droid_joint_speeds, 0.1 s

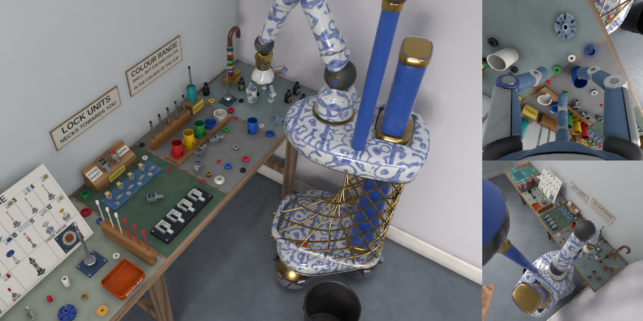R joints 7 23 -8 136 8 22 -118, 367 -80 141, 0 0 -100, -9 100 0, 53, tips 0 -35 147, 29 17 146, -30 17 146. Torso joints 584. Base. Camera -87 1408 1376, 24 -65 -72, -94 -34 0

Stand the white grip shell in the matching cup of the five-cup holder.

[0.45, 0.29, 0.16, -0.42, -0.13, 0.12, -0.57, 0.62, 0.000, 0.000, 0.000, 0.000, 0.000, 0.000, 0.000, 0.000, 0.000, 0.000, 0.000, 0.000, 0.00]
